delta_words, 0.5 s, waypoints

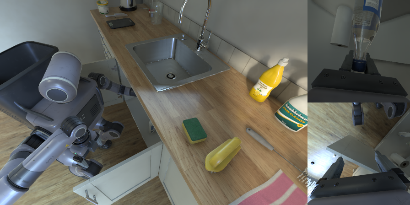R -253 635 259, -1 100 -1, 33 1 95, 94. L 182 993 781, 79 52 -33, 39 -1 92, 33. Camera 1445, 2 75 66, 100 -2 0

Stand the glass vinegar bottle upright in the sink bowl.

R right 0 tipaway 0 L left 118 up 67 near 147 cw 12 close 33
